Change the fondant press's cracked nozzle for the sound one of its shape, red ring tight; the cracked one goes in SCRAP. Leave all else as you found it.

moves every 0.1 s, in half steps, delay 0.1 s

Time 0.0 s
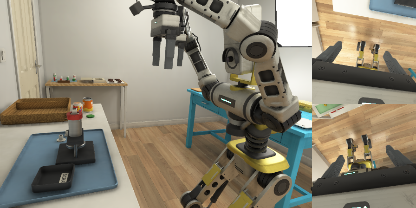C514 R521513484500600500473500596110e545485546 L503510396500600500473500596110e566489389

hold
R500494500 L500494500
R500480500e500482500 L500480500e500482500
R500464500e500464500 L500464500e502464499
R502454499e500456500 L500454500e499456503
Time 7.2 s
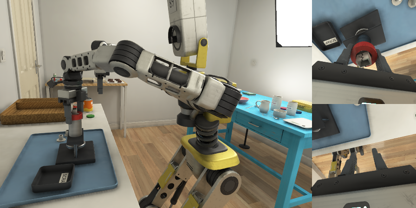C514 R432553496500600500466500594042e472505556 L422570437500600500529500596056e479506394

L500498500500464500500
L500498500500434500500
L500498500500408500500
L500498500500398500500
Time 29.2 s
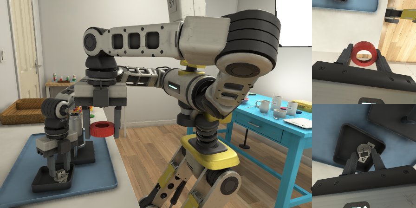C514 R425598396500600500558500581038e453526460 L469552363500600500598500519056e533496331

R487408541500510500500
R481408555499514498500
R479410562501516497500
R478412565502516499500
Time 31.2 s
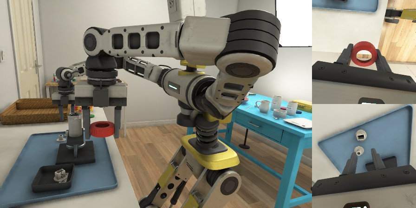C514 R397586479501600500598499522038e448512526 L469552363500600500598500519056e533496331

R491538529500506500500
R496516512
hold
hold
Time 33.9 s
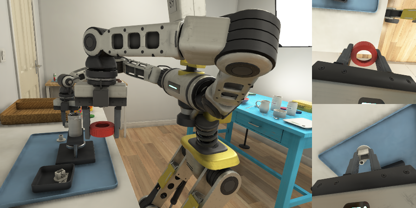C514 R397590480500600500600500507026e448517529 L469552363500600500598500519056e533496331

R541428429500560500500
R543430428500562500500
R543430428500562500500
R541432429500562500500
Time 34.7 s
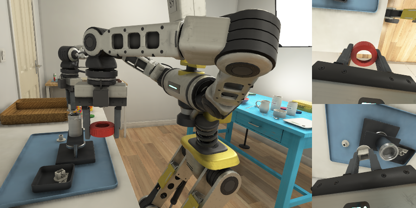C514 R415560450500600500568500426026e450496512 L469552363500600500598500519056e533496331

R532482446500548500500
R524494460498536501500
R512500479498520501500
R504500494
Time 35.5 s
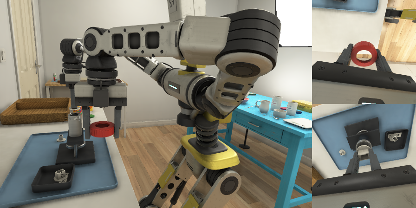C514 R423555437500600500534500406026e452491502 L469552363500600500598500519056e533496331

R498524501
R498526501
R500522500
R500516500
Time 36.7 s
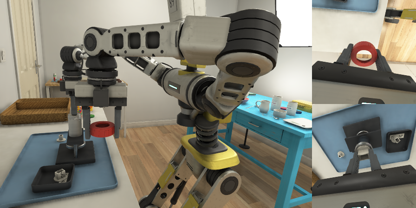C514 R422561437500600500534500406026e451493502 L469552363500600500598500519056e533496331

hold
R500500500500500500526
hold
hold
hold
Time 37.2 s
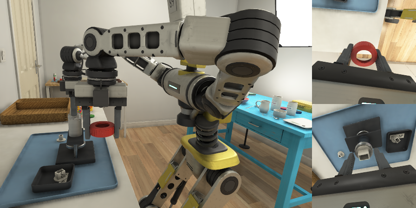C514 R422561437500600500534500406052e451493502 L469552363500600500598500519056e533496331

R500492500 L496500506
R500474500 L485500524500498500500
R503462514 L470500548500494500500
R509464550 L457502570500492500500
R514470582 L447502586500490500500
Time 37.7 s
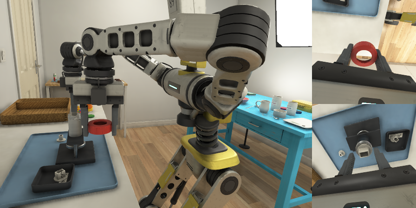C514 R423556439500600500534500406052e453491507 L464552370500600500597500522056e525492336

R515482598 L442500594500488500500
R515490605 L442502594500488500500
R516494607e535506594 L442502594501488502500e428484574
R518494606 L442502594503488501500e432488579
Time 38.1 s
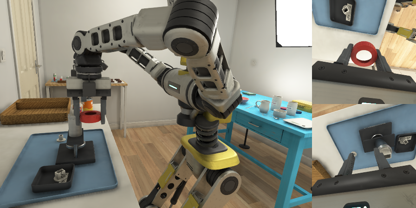C514 R426552458499600500534500406052e457490523 L453552388501600499596500530056e511488347

R519492604e535536594 L441502592501490502500
R517494604e533550590 L441502592501490502500
R515494605 L442502594500488500500
R516492594502500499500 L442500594500488500500
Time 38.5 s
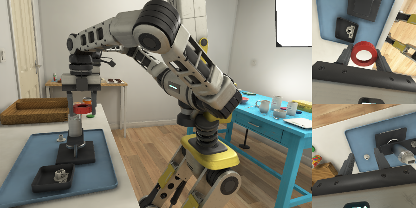C514 R430550484499600499534500406052e468500549 L438553411500600500592500539056e493488370

R513494574 L441502592501488502500
R507498551 L443508587501490502500
R502500525 L449522579501490502500
L461534560501492502500
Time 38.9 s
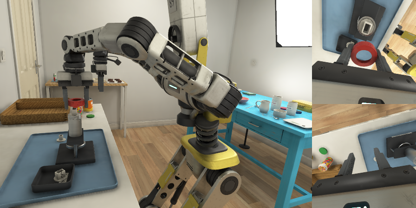C514 R432550499500600500534500406052e474506557 L426554431501600500589500546056e483496391

L480544528
L493540505
L499522498
hold
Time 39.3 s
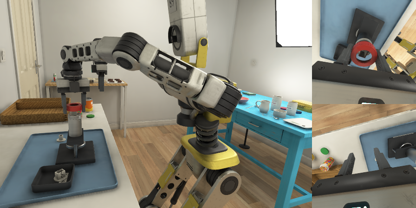C514 R432550499500600500534500406052e474506557 L422562437500600500587500549056e481501395

hold
hold
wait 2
L500502500
L500504500
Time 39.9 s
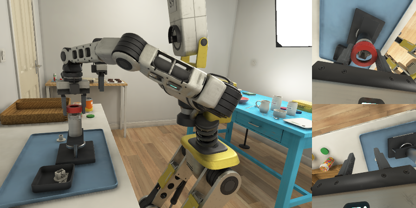C514 R432550499500600500534500406052e473506557 L422563437500600500587500549056e481501395

L499508498
L499510498
L500512500
L501512502
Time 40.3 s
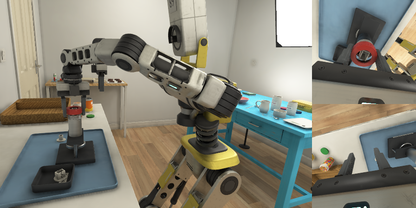C514 R432550499500600500534500406052e473506557 L422565437500600500587500549056e480502395

L501512502
L500512500
L500512500
L500510500
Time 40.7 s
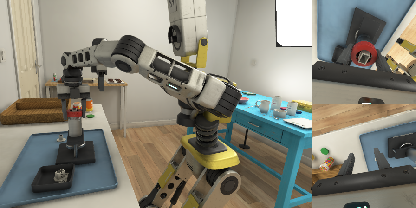C514 R432550499500600500534500406052e473506557 L422568437500600500587500549056e480503395

L500510500
L500510500
L500500500
hold
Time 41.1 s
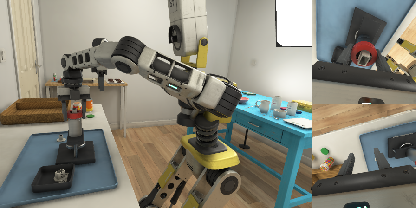C514 R432550499500600500534500406052e473506557 L422568437500600500587500549056e480503395

hold
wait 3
L500500500500516500500
L500502500500538500500
L500502500500566500500
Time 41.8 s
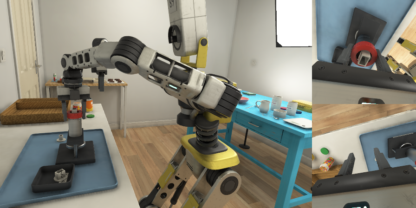C514 R432550499500600500534500406052e473506557 L422568437500600500590500544056e480503394

L500502500500592500500
L500502500500602500500
L500502500500604500500
L500502500500604500500
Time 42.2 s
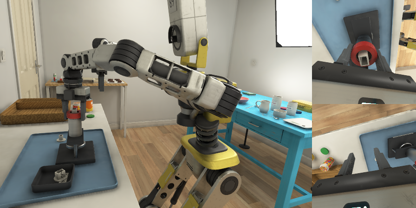C514 R432550499500600500534500406052e473506557 L422568437500600500599500484056e479506393

L500502500500604500500
L500502500500604500500
L500502500500606500500
L500502500500606500500
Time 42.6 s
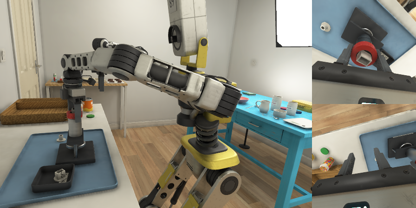C514 R432550499500600500534500406052e473506557 L422568437500600500550500413056e478509391

L500502500500604500500
L498502501500604500500
L498502501500604500500
L498502501500604500500
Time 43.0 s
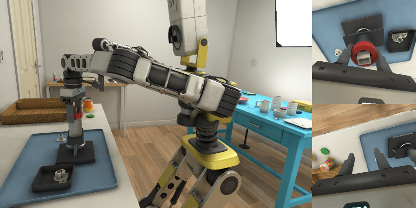C514 R432550499500600500534500406052e473506557 L422569437500600500483500401056e477511391

L500502500500604500500
L500502500500606500500
L498502501500606500500
L498502501500604500500
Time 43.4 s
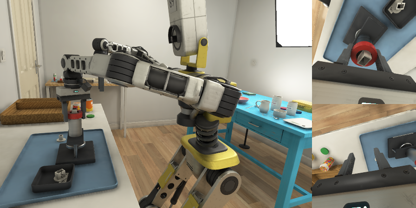C514 R432550499500600500534500406052e473506557 L422569437500600500418500443056e477513390

L498502501500604500500
L500502500500604500500e499502498
L500502500500604500500
L500502500500606500500
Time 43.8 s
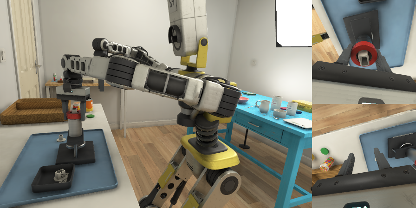C514 R432549499500600500534500406052e473506557 L422569437500600500404500527056e476515389

L500502500500606500500
L500502500500604500500
L500502500500604500500
L500502500500606500500
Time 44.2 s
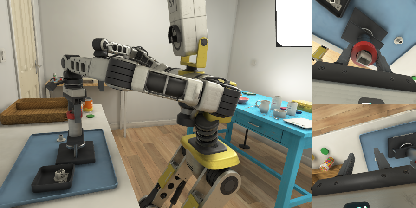C514 R432550499500600500534500406052e473506557 L422569437500600500443500582056e476516389

L500502500500606500500
L500502500500604500500
L500502500500596500500
L500502500500560500500
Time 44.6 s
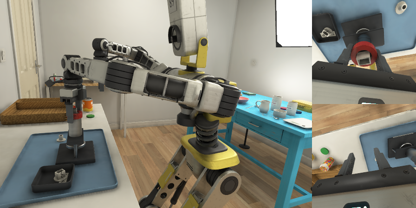C514 R432550499500600500534500406052e473506557 L422569437500600500528500596056e476518389

L500502500500522500500
hold
hold
L500502500500500500510
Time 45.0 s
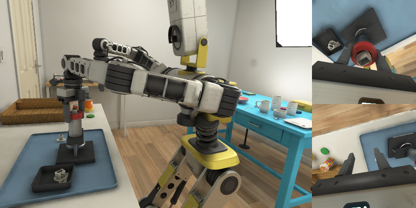C514 R432550499500600500534500406052e473506557 L422569437500600500545500589056e476518389

hold
hold
hold
L500500500500492500500
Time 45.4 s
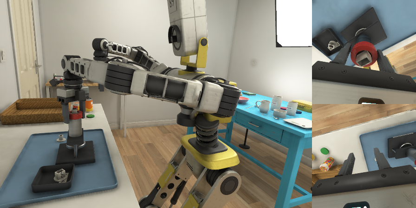C514 R432550499500600500534500406052e473506557 L422569437500600500545500589066e476518389

L500500500500454500500
L500500500500412500500
L500498500500394500500
L500498500500392500500e501488504
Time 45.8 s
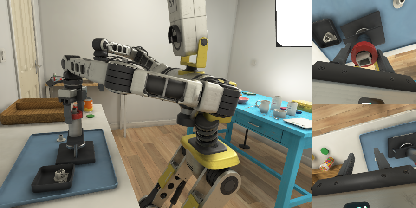C514 R432550499500600500534500406052e473506557 L422569437500600500512500599066e476518389

L500500500500392500500
L500500500502392499500
L500500500500390500500
L500500500500390500500
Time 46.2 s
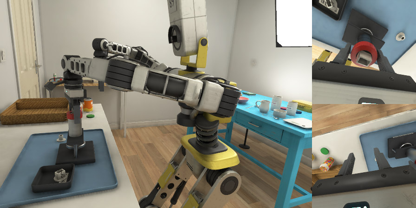C514 R432550499500600500534500406052e473506557 L422569437500600500436500577066e476516389

L500500500500392500500
L499500498500392500500
L500500500500392500500
L501500502500390500500
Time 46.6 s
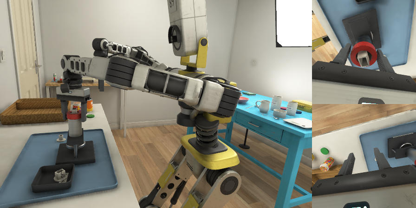C514 R432550499500600500534500406052e473506557 L422569437500600500400500495066e476515389

L500500500500390500500
L500500500500392500500e504482505
L500500500500392500500
L500498500500392500500
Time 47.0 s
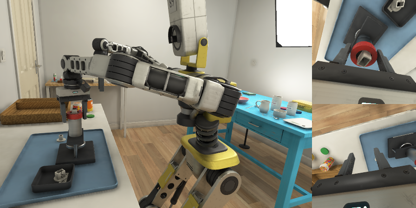C514 R432550499500600500534500406052e473506557 L422569437500600500436500423066e477512390

L500500500500392500500
L500500500500398500500
L500500500500436500500
L500500500500478500500
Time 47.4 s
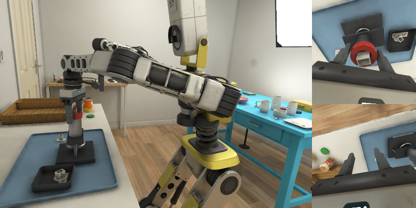C514 R432550499500600500534500406052e473506557 L422569437500600500500500400066e478510391

hold
hold
L500500500500500500460
L500500500500500500460
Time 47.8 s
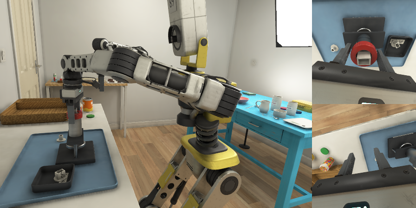C514 R432550499500600500534500406052e473506557 L422569437500600500510500401064e478510391

L500500500500500500460
L500500500500500500490
L500500500500524500490
L500500500500564500490
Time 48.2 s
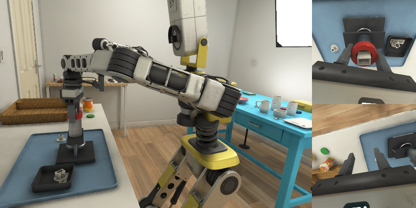C514 R432550499500600500534500406052e473506557 L422569437500600500508500400057e478510391

L500500500500590500500
L500500500500598500500
L500500500500600500500
L500500500500600500500
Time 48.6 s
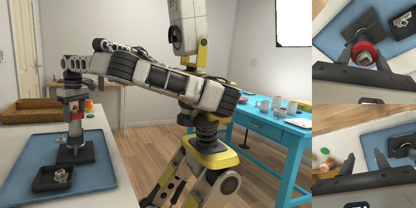C514 R432550499500600500534500406052e473506557 L422569437500600500445500417057e477512390

L500500500500598500500
L500500500500598500500
L499500498500600500500
L499500498500600500500
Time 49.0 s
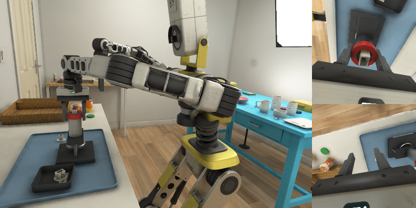C514 R432550499500600500534500406052e473506557 L422569437500600500403500477057e477514390

L499500498500600500500
L499500498500600500500
L499500498500600500500
L499500498500600500500
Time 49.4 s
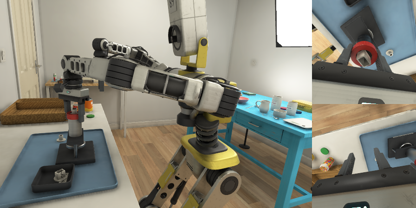C514 R432550499500600500534500406052e473506557 L422569437500600500418500558057e476516389

L498500501500600500500
L498500501500600500500
L498500501502600499500
L498500501502600499500
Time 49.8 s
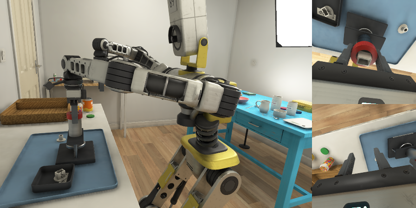C514 R432550499500600500534500406052e473506557 L422569437500600500471500596057e476517389

L498500501500600500500
L498500501501600502500
L498500501503576501500
L498500501502536499500
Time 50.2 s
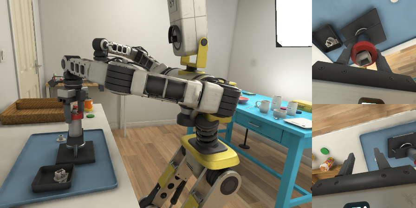C514 R432550499500600500534500406052e473506557 L422570437500600500547500588057e476519389

L498500501500510500500
hold
hold
L498500501502500499510
hold
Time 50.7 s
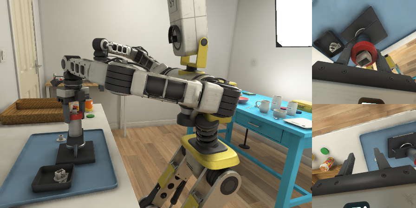C514 R432550499500600500534500406052e473506557 L422570437500600500551500586057e476519389

L500500500500498500500
hold
L501500502500474500500
L500500500500432500500e501490502
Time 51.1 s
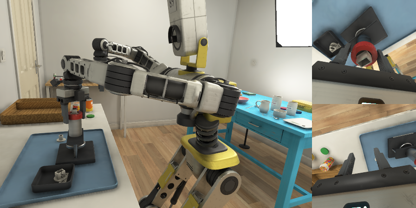C514 R432550499500600500534500406052e473506557 L422569437500600500548500587067e476519389

L500500500500402500500
L500500500500392500500
L500502500500390500500
L501500502500390500500
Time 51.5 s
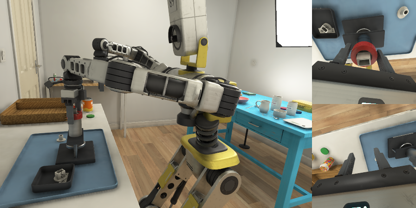C514 R432550499500600500534500406052e473506557 L422570437500600500478500598067e476517389

L501500502500390500500
L500500500500390500500
L499500498500390500500
L500498500500390500500
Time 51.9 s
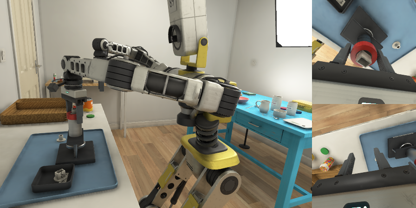C514 R432550499500600500534500406052e473506557 L422570437500600500419500558067e476516389

L500498500500390500500
L500500500500390500500e504486501
L500502500500390500500
L500500500500392500500
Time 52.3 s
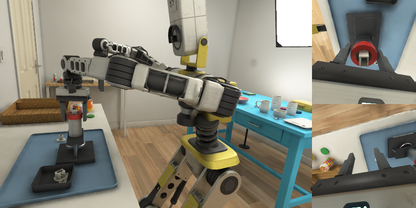C514 R432550499500600500534500406052e473506557 L422570437500600500405500469067e477514390

L500500500500392500500
L500500500500390500500
L500500500500390500500
L500500500500390500500
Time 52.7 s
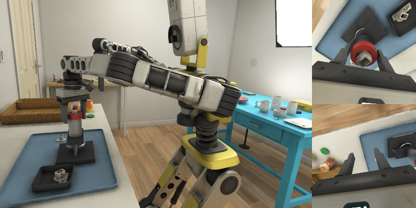C514 R432550499500600500534500406052e473506557 L422570437500600500458501409067e477512390

L500500500498414501500
L500500500500460500500
L500500500500490500500
hold
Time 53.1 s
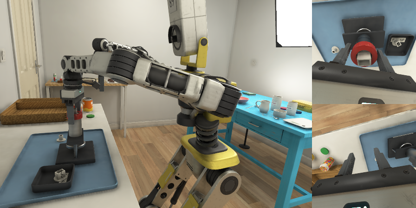C514 R432550499500600500534500406052e473506557 L422570437500600500506500400067e477511390

hold
L500500500500502500460
L500500500500500500460
L500500500500500500460
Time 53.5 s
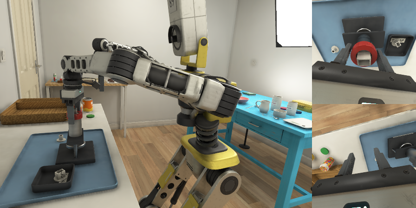C514 R432550499500600500534500406052e473506557 L422570437500600500506500400056e477511391

L500500500500500500490
L500500500500524500490
L500500500500564500490
L500500500500590500500
